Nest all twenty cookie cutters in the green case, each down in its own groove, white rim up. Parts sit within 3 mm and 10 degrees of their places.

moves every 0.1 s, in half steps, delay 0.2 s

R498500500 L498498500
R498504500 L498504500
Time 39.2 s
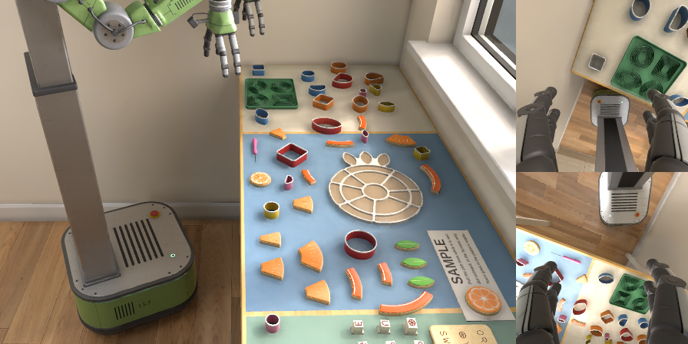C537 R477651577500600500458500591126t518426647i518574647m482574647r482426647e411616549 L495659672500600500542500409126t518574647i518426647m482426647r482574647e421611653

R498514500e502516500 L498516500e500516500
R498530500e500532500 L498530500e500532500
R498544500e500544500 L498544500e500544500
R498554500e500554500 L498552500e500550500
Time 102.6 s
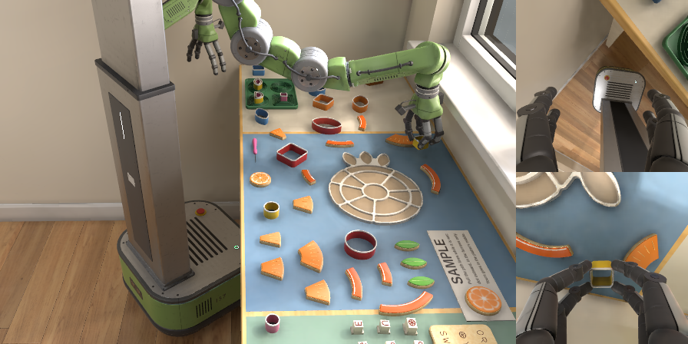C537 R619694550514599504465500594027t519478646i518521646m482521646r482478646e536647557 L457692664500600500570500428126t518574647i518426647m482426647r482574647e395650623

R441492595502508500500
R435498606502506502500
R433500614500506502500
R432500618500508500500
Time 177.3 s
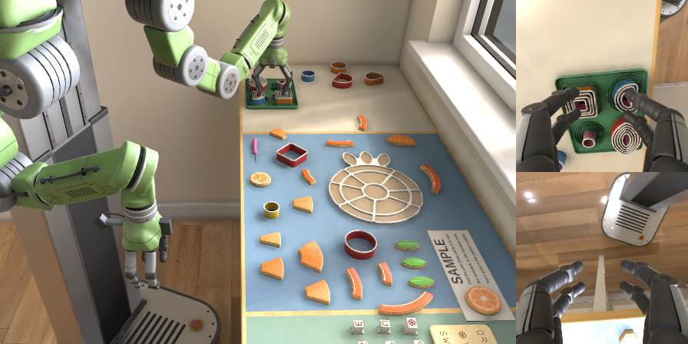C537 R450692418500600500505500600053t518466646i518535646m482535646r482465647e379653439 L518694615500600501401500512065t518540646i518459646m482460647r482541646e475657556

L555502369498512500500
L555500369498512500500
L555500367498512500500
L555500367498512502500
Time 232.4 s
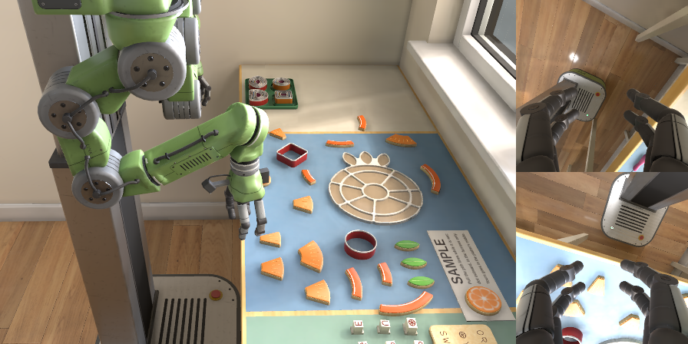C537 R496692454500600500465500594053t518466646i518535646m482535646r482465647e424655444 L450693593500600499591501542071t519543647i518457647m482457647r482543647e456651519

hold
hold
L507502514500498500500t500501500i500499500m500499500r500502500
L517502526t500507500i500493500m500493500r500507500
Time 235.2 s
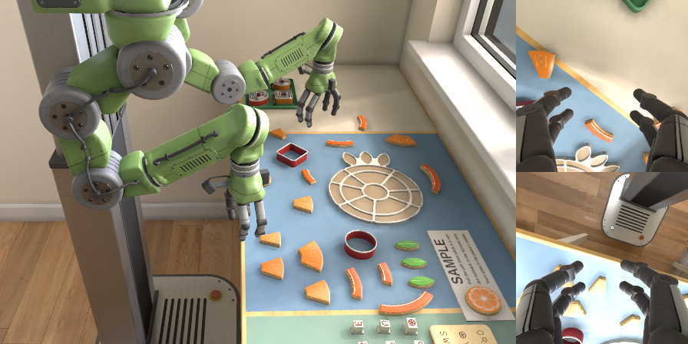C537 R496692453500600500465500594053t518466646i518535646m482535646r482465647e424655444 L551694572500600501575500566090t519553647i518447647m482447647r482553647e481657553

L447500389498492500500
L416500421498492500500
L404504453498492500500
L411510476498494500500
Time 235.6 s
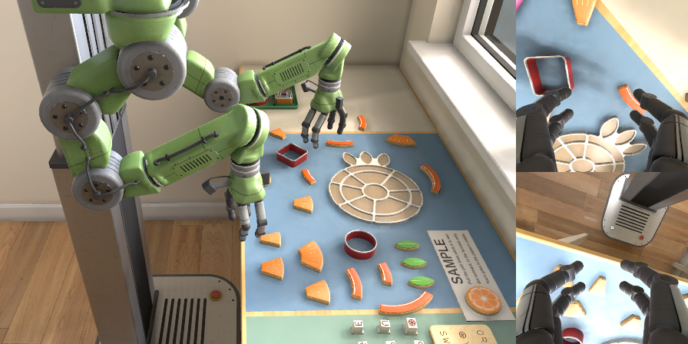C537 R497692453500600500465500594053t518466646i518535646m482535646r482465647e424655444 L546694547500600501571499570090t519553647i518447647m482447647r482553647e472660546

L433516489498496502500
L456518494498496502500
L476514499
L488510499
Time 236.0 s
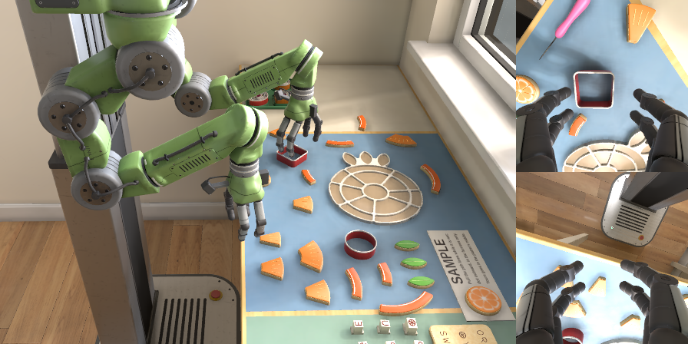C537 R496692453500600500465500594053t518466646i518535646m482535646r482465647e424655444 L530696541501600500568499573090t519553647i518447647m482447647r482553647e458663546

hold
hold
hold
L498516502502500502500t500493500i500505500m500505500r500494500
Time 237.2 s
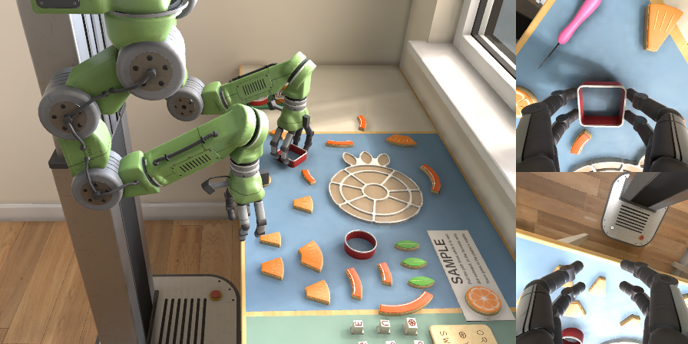C537 R496692453500600500465500594053t518466646i518535646m482535646r482465647e424655444 L528703541499600500568500574066t519542647i518460647m482460647r482540647e455665546

Lt500491499i500517497m500517497r500480497
L500496500t500495499i500512498m500512498r500484498
L500490500t500497500i500508499m500508499r500487499
Re500502500 L500476500t500499500i500506499m500506499r500490499e500478500
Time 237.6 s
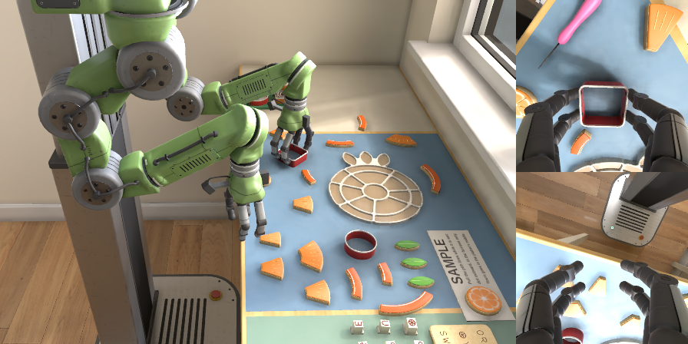C537 R496692453500600500465500594053t518466646i518535646m482535646r482465647e424655444 L528703541499600500568500574063t519541646i518463646m482462647r482541647e455665546

L502464500i500505499
L512460503500496500500t500496500i500509499m500509499r500487499
L524466503500492500500t500493499i500513498m500513498r500482497
L547472509500486500500t500492499i500514498m500515498r500481497
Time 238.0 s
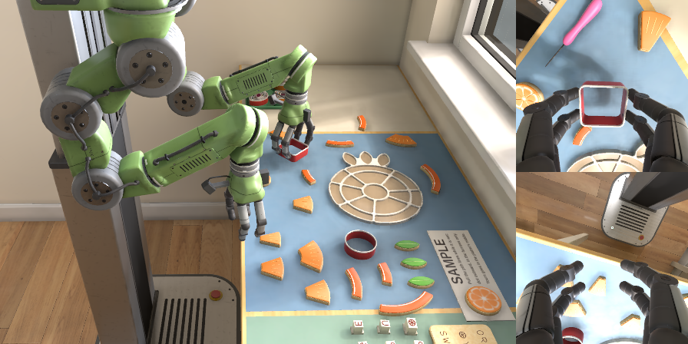C537 R496692453500600500465500594053t518466646i518535646m482535646r482465647e424655444 L529697541499600500567500574064t519542647i518462646m482461646r482541647e457660546

L567482513500482500500t500493499m500514498r500483497
L584490526500482500500t500496500i500511499m500511499r500486499
L591494543500482498500t500498500i500508499m500509499r500489499
L573496576500480498500t500499500i500507499m500507499r500490499
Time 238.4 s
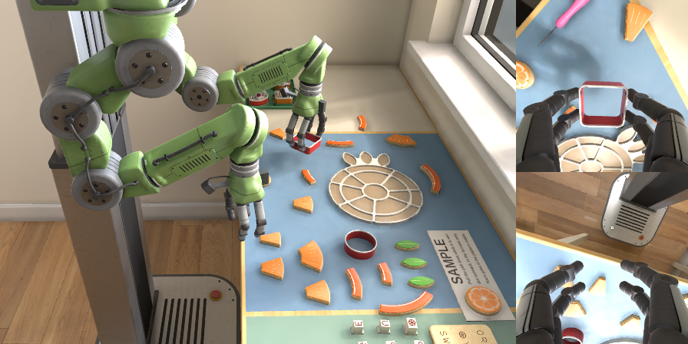C537 R496692453500600500465500594053t518466646i518535646m482535646r482465647e424655444 L542693544499600500558501581063t519541646i518462646m482462646r482540647e470657546

L546498603500480498500i500507500
L513498620500482498500t500496500i500509499m500510499r500487498
L487498626500482498500t500493500i500512499m500513499r500483498
L467498626500480498500t500493499i500514498m500514498r500482497
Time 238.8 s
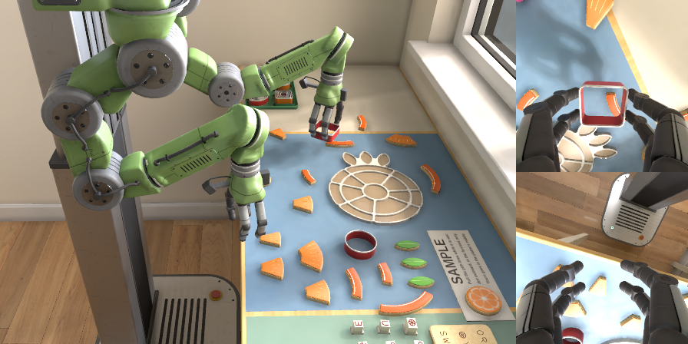C537 R497692453500600500465500594053t518466646i518535646m482535646r482465647e424655444 L553693564499600500546501589064t519542647i518462646m482461646r482541647e482655552

L460500622502480498500t500494499i500513498m500513498r500484498
L452500618502480500500t500496500i500510499m500511499r500486499
L447500615502480500500t500497500i500508499m500509499r500488499
L442500608502482500500t500498500i500507499m500507499r500489499
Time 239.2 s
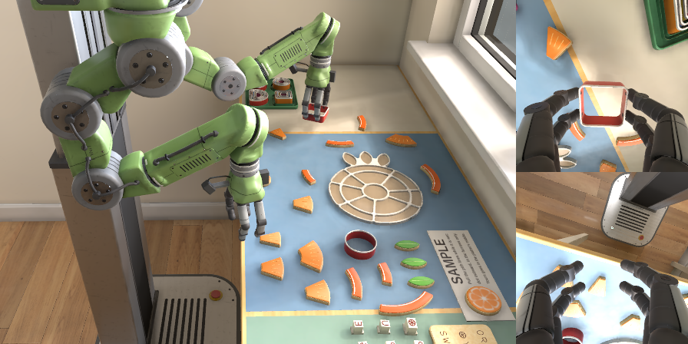C537 R496692453500600500465500594053t518466646i518535646m482535646r482465647e424655444 L545693590499600499533501594063t519541646i518462646m482462647r482541647e480655559

L442500600502482500500t500497500i500508499m500508499r500488499
L447498588502480500500t500495500i500510499m500510499r500486498
L452498575502480500500i500511499m500512499r500484498
L461498563502482500500t500494499i500512498
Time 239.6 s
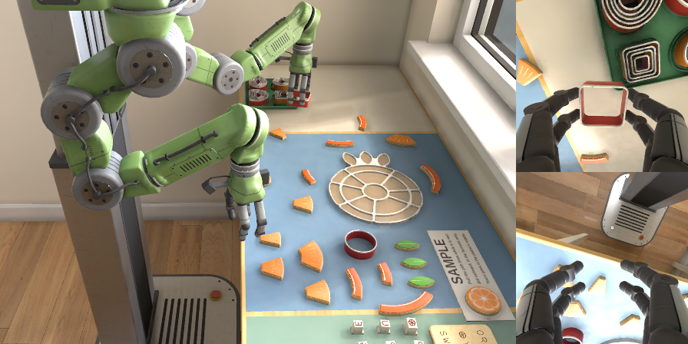C537 R496692453500600500465500594053t518466646i518535646m482535646r482465647e424655444 L534693611500600499519501598064t519542647i518462646m482462647r482541647e477654566

L468498552502482500500t500495499i500511498r500485498
L475498539502480500500t500496500i500510499m500510499r500486499
L482500527502480500500t500497500i500509500m500509499r500487499
L488502516502484500500i500508500m500508499r500488499
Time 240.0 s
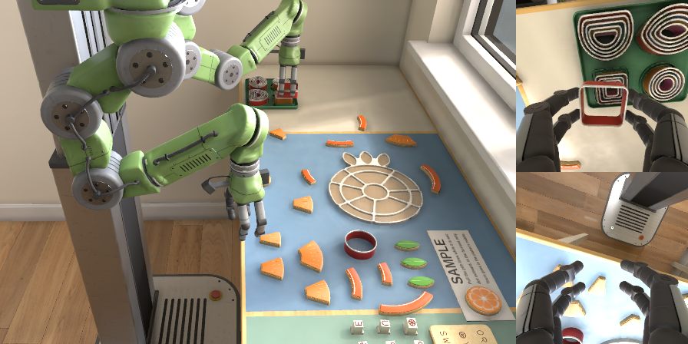C537 R496692453500600500465500594053t518466646i518535646m482535646r482465647e424655444 L527693622500600499506501600063t519542647i518462646m482462647r482541647e476654570

L491504510502490500500i500509499m500509499r500487498
L495504505t500495499i500510498m500510498r500486498
L498502502500498500500
hold
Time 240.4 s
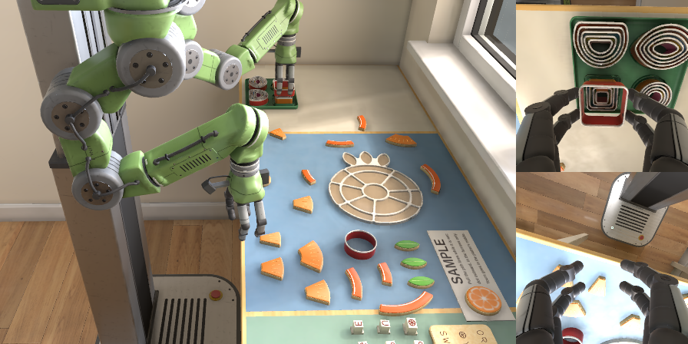C537 R496692453500600500465500594053t518466646i518535646m482535646r482465647e424655444 L525694625499600500497500600064t519542647i518462647m482462647r482541647e476655571

Lt500496500i500509499m500510499
Lm500509499r500487498
Lt500497500i500508499
hold
Lt500496500i500509499
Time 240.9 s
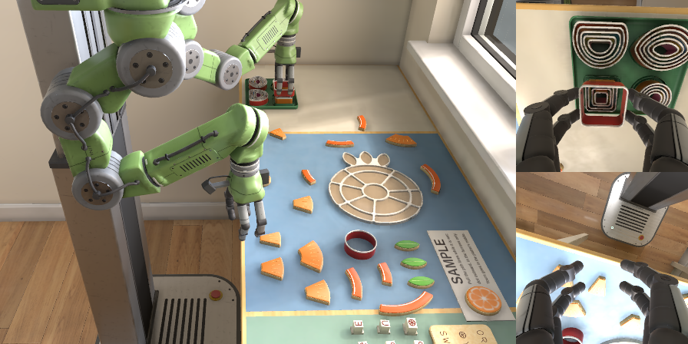C537 R496692453500600500465500594053t518466646i518535646m482535646r482465647e424655444 L525694625499600500497500600064t519542646i518462646m482462646r482541647e476655571

Li500510499m500510499r500486499
hold
hold
Lr500486498
Lt500495500
L498498498
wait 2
Lt500497499i500509499m500509499r500487498
hold
Li500508499r500488498
Li500509499r500487499
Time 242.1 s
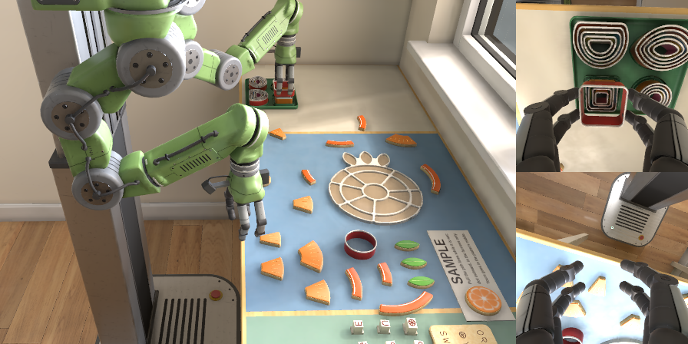C537 R496692453500600500465500594053t518466646i518535646m482535646r482465647e424655444 L525694625499600500497500600064t519542646i518462647m482462646r482541646e476655571

Lt500496500m500510499
hold
L498500498i500510499r500486498
L497508495500498500500
L497518495
L499524496
L500526498e495508495
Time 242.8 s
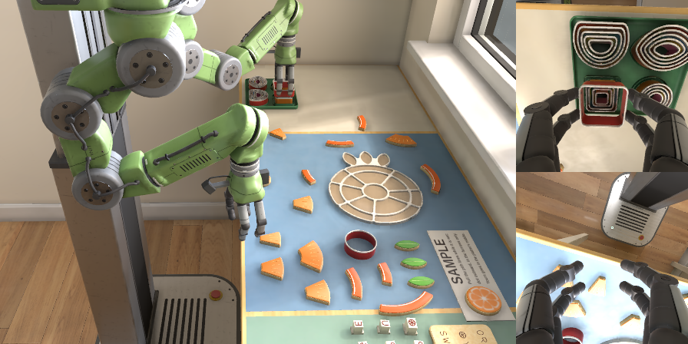C537 R496692453500600500465500594053t518466646i518535646m482535646r482465647e424655444 L525695625499600500496500600064t519542646i518462647m482462646r482541646e476656571

L498522500e495504495
L498514500
L498508500
L500504498
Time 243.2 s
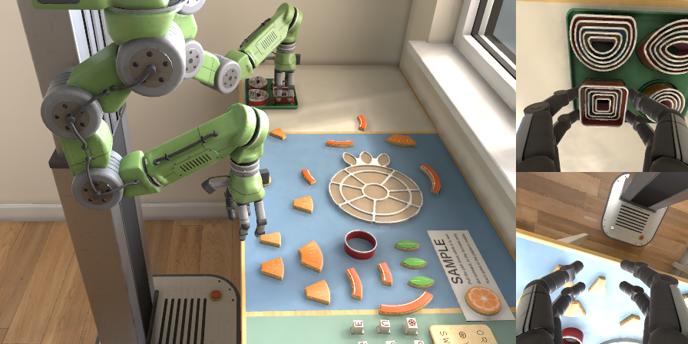C537 R496692453500600500465500594053t518466646i518535646m482535646r482465647e424655444 L525700625499600500496500600064t519542646i518462647m482462646r482541646e475658570

hold
Li500509499m500509499r500487499
L498498500
hold
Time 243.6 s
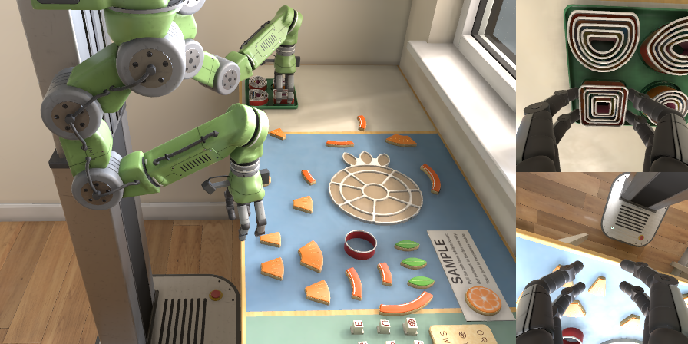C537 R496692453500600500465500594053t518466646i518535646m482535646r482465647e424655444 L525701625499600500496500600064t519542646i518462647m482462646r482541647e475658570

Lt500497500i500507499m500507499r500490499
L498500498t500499500i500502500m500502500r500497500
L498502498t500501500i500499500m500499500r500501500
Lt500501500i500499500m500499500r500501500
Lt500502500i500498500m500498500r500502500
Lt500503500i500498500m500498500r500502500
L498494500t500506500i500493500m500493500r500505500
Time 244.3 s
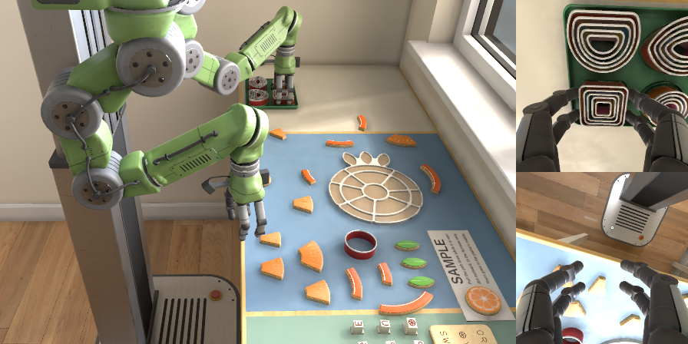C537 R496692453500600500465500594053t518466646i518535646m482535646r482465647e424655444 L525702625499600500496500600067t519543647i518460647m482460647r482542647e475658570

L498480500t500508500i500489500m500490500r500508500
L500468498t500505500m500491500
L505468487
L511476472
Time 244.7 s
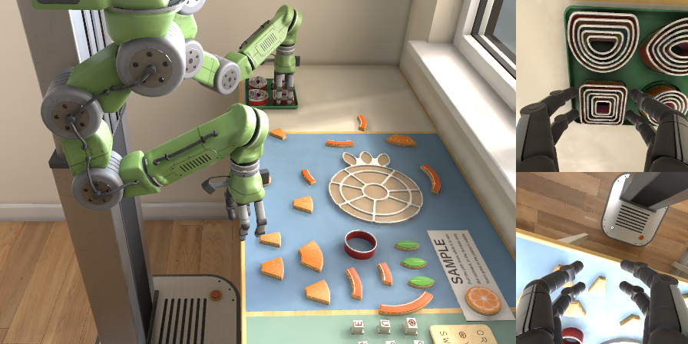C537 R496692453500600500465500594053t518466646i518535646m482535646r482465647e424655444 L525699625499600500496500600082t519550647i518452647m482452647r482549647e475657570

L519484451
L530488433500502500500
L539492410
L544496397500504500500
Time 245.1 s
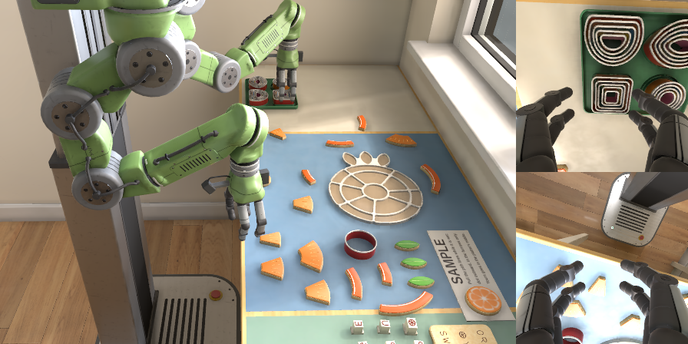C537 R496692453500600500465500594053t518466646i518535646m482535646r482465647e424655444 L528695618499600500496500600086t519551647i518449647m482449647r482551647e475656566

L549498384
L551500376498502500500
L550500372498502500500
L546498373498504500500
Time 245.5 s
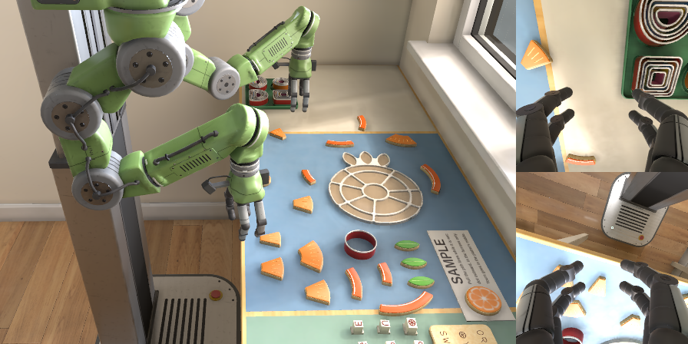C537 R496692453500600500465500594053t518466646i518535646m482535646r482465647e424655444 L538694595499600501498499600086t519551647i518449647m482449647r482551647e476657558

L540498372
L533498366
L527500367498502498500
L521500365498504498500
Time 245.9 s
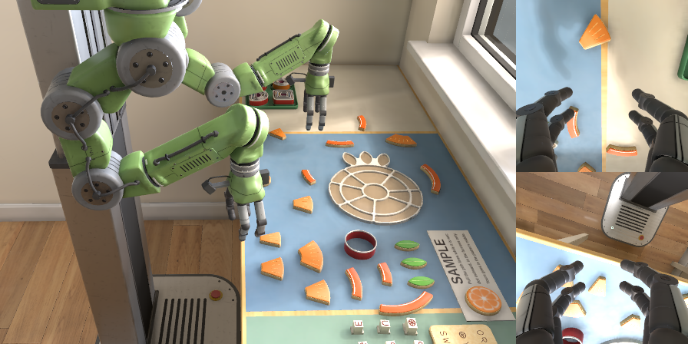C537 R496692453500600500465500594053t518466646i518535646m482535646r482465647e424655444 L548694568499600501500499600086t519551647i518449647m482449647r482551647e478658551

L517498364
L515498364498502500500
L515500364
L515500364496504499500
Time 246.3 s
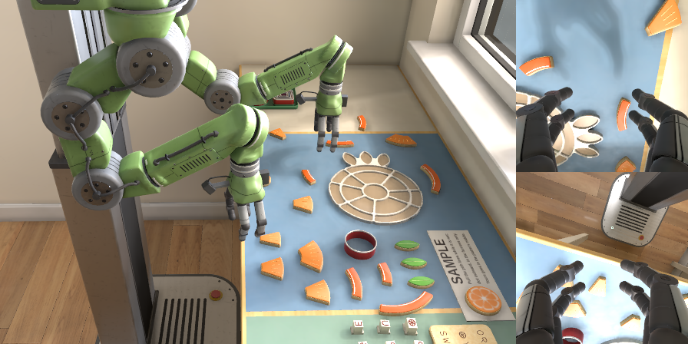C537 R496692453500600500465500594053t518466646i518535646m482535646r482465647e424655444 L552694540500600501502499600086t519551647i518449647m482449647r482551647e481660544

L515498364
L515498364498502500500
L514498366498502500500
L514498366498504500500
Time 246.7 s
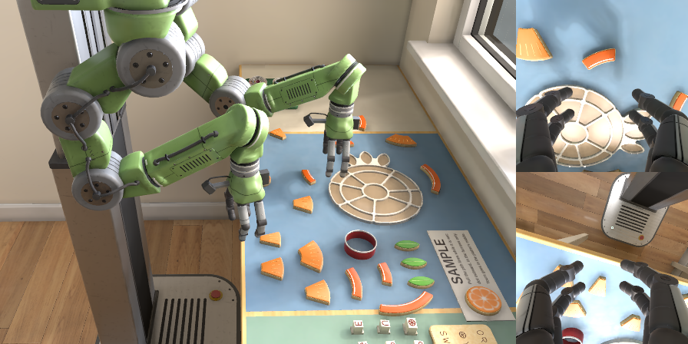C537 R496692453500600500465500594053t518466646i518535646m482535646r482465647e424655444 L555694511500600501504499600086t519551647i518449647m482449647r482551647e489659533

L514496366
L514496366
L513496372498502498500
L513498382497504497500
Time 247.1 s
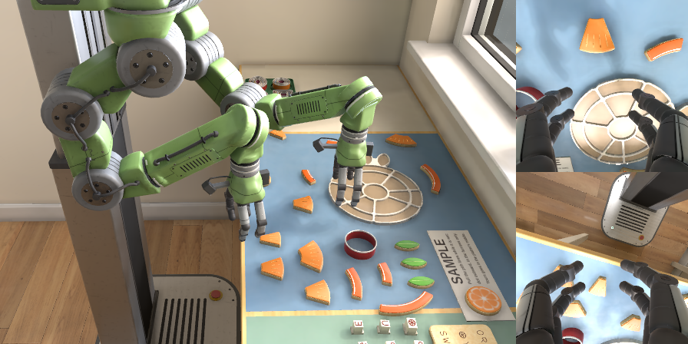C537 R496692453500600500465500594053t518466646i518535646m482535646r482465647e424655444 L559695483499600501506499600086t519551647i518449647m482449647r482551647e497655518

L511502398
L509506416496502499500
L508512440498502500500
L505514462
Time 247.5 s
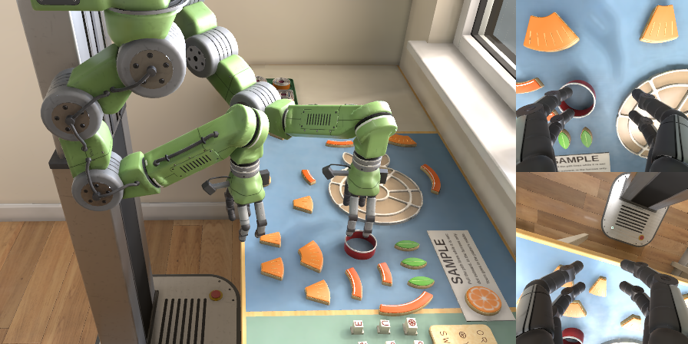C537 R496692453500600500465500594053t518466646i518535646m482535646r482465647e424655444 L561695459500600501508499600086t519551647i518449647m482449647r482551647e503645505

L504510482
L501504494
L500502500
hold
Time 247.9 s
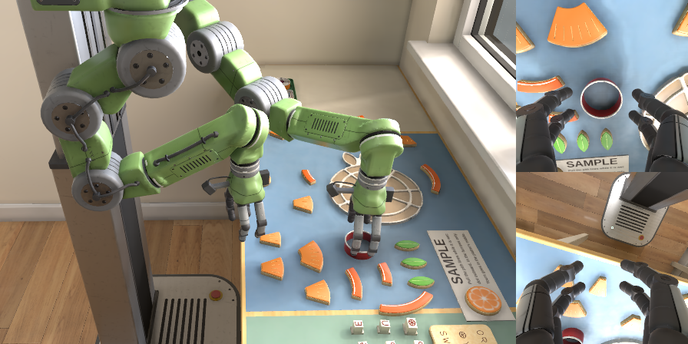C537 R496692453500600500465500594053t518466646i518535646m482535646r482465647e424655444 L562698451500600501509499600086t519551647i518449647m482449647r482551647e505642502

hold
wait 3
L499498504
Le497486503
Le497486503
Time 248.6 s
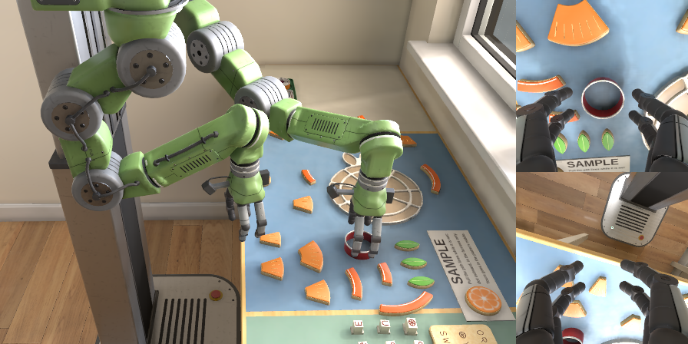C537 R496692453500600500465500594053t518466646i518535646m482535646r482465647e424655444 L562698451500600500509500600086t519551647i518449647m482449647r482551647e504642502

L497498503
hold
L498500502t500495500i500503500m500503500r500497500
L500512502500502500500t500489500i500508500m500508500r500492500
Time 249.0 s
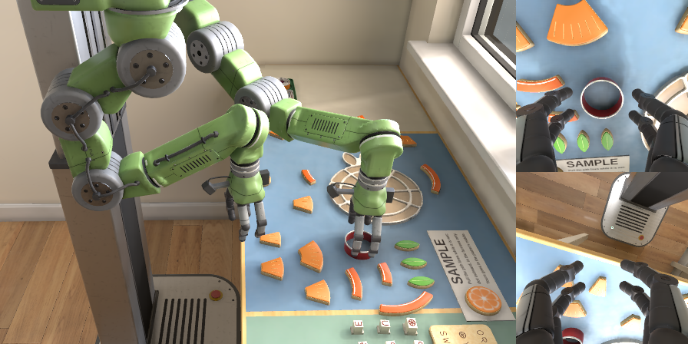C537 R496692453500600500465500594053t518466646i518535646m482535646r482465647e424655444 L562698451500600500509500600086t519551647i518449647m482449647r482551647e504642502

L499524504t500487500i500512500m500512500r500488500
L499522504t500492500i500512500m500512500r500488500
L500510502t500496500i500505500m500505500r500495500
L500502502t500501500i500501500m500501500r500499500
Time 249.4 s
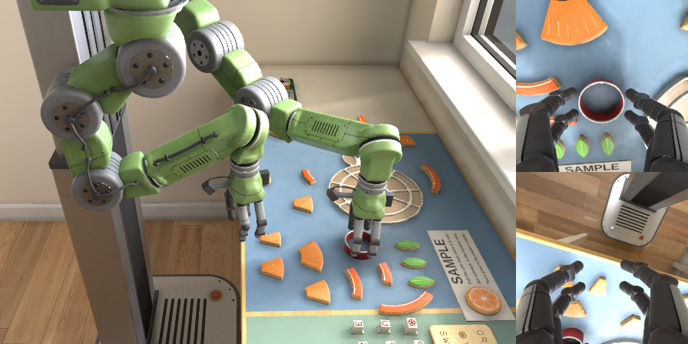C537 R496692453500600500465500594053t518466646i518535646m482535646r482465647e424655444 L562702452500600500509500600063t519539647i518460647m482460647r482540647e504642502

Lt500498500i500504500m500504500r500496500
hold
Lt500497500i500505500m500505500r500495500
hold
L498498502
L498494502
L498488502r500496499
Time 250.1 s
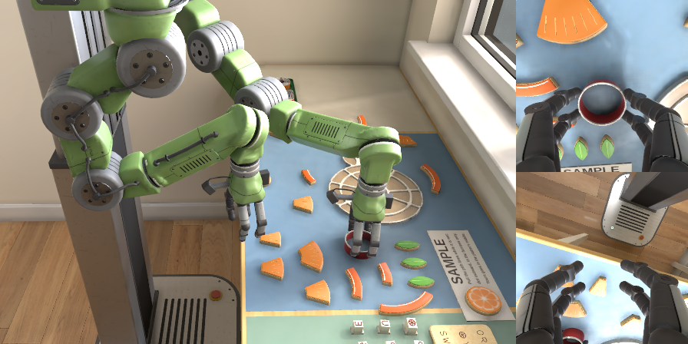C537 R496692453500600500465500594053t518466646i518535646m482535646r482465647e424655444 L563702452500600500509500600060t519538647i518462647m482462647r482538647e504642502

L498476502
L497464503
L497462514
L495468530
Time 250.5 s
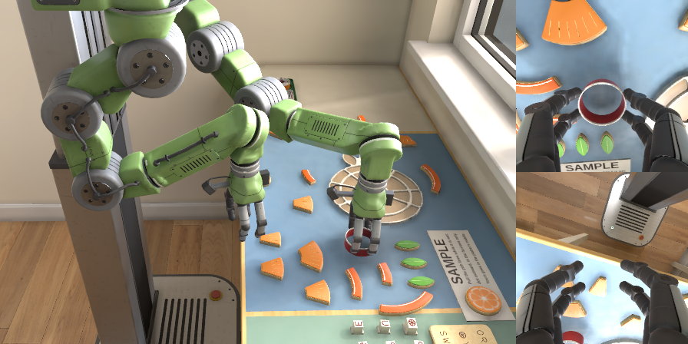C537 R496692453500600500465500594053t518466646i518535646m482535646r482465647e424655444 L563698452500600500510500600060t519538647i518462647m482462647r482538646e504642502

L492478554500498500500
L491484576
L488490598500498500500
L488494614
